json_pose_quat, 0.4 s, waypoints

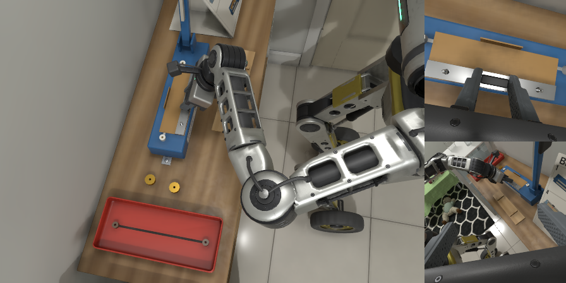R 303 -308 406, 33 79 -52, 83 -50 -23, 110. L 511 64 73, 50 -5 -86, -9 -100 0, 35. Base. Camera 351 489 847, 10 -38 -92, -99 -11 -6
{"right": {"position": [0.303, -0.308, 0.406], "rotation": [0.325, -0.785, -0.379, -0.366], "gripper": 0.110}, "left": {"position": [0.511, 0.064, 0.073], "rotation": [0.013, 0.965, -0.043, 0.260], "gripper": 0.035}, "base": [0.000, 0.000, 0.000]}

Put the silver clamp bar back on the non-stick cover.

{"left": {"gripper": 0.055}}
